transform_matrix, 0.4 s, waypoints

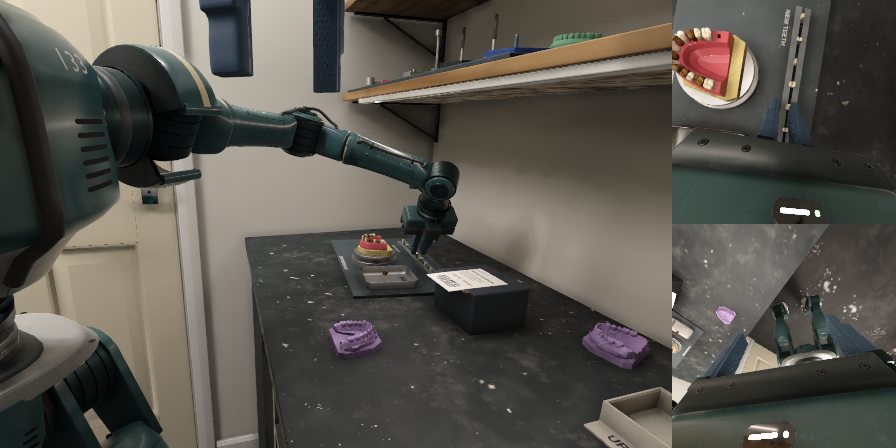R 350 46 374, 0 0 -100, 0 -100 0, 110. L 328 700 53, -26 46 -85, 89 46 -1, 14. Base. Camera 482 -192 340, -37 90 -25, 92 38 1
right matrix: 1.000 0.000 0.002 0.350 0.000 -1.000 0.001 0.046 0.002 -0.001 -1.000 0.374; gripper: 0.110
left matrix: -0.389 0.885 -0.255 0.328 0.755 0.465 0.462 0.700 0.528 -0.013 -0.849 0.053; gripper: 0.014
base: 0.000 0.000 0.000

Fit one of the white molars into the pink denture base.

left matrix: -0.420 0.864 -0.278 0.332 0.728 0.503 0.465 0.710 0.542 -0.007 -0.840 0.052
base: 0.000 0.000 -0.001
